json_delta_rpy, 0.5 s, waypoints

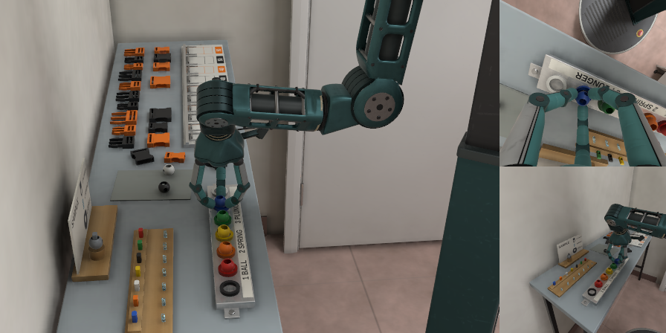R 350 108 35, 0 0 -100, -46 89 0, 22, tips 0 -18 152, 16 9 152, -18 10 152. Base. Camera -186 1033 738, 39 -77 -51, -89 -46 0

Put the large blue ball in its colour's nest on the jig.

{"arm": {"position": {"x": 1.0, "y": -0.4, "z": 8.4}, "rotation": {"roll": 0.1, "pitch": 0.0, "yaw": -0.1}, "grip": 0.25, "thumb": {"thumb_x": 0.0, "thumb_y": -7.1, "thumb_z": 0.0}, "index": {"index_x": 7.7, "index_y": 4.6, "index_z": 0.8}, "middle": {"middle_x": -5.1, "middle_y": 3.1, "middle_z": 0.0}}, "base": {"forward": 0.2, "left": 0.0, "turn_left": 0.0}}
